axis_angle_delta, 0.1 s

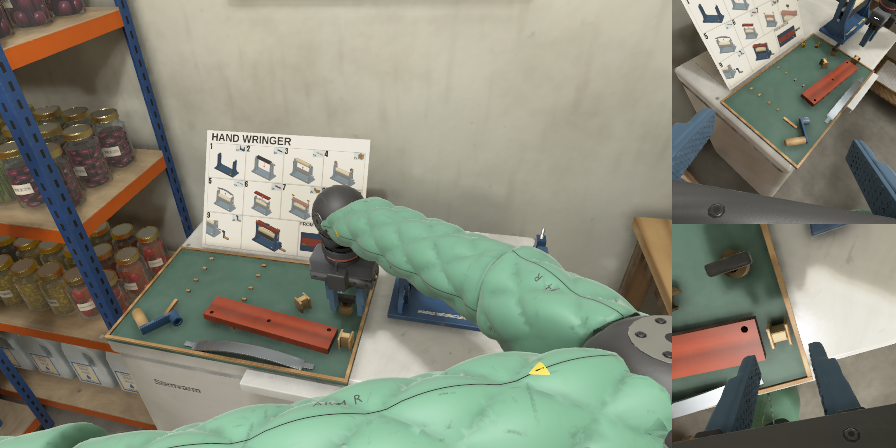R 538 -616 115, 1 -2 -100, -42 -91 1, 41. L 693 -11 382, 18 -79 -59, -98 -19 -4, 110. Base. Camera -76 -567 735, 82 -5 -58, -10 -99 -6

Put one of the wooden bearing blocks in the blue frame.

right position: -0.2 0.7 -1.0; rotation: 0.37 0.17 0.91 2.3
left position: 0.0 0.0 0.0; rotation: -0.76 -0.65 -0.02 0.1
base: 0.0 0.0 0.0
